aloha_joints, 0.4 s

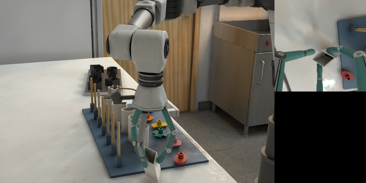R joints 88 -2 -102 53 -86 78 7, 589 147 948, 1 1 -100, -68 -73 -1, 37, tips 0 -22 199, 24 12 199, -23 11 199. Torso joints 441. Base. Camera 903 893 1425, -33 -88 -34, -94 35 0
[1.529, -0.033, -1.774, 0.917, -1.494, 1.369, 0.125, 0.21, 0.000, -0.022, 0.199, 0.024, 0.012, 0.199, -0.023, 0.011, 0.199, 0.441, 0.000, 0.000, 0.000]

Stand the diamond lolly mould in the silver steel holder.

[1.542, 0.150, -1.763, 1.241, -1.612, 1.142, 0.291, 0.13, 0.000, -0.022, 0.199, 0.020, 0.011, 0.198, -0.018, 0.010, 0.199, 0.441, 0.000, 0.000, 0.000]
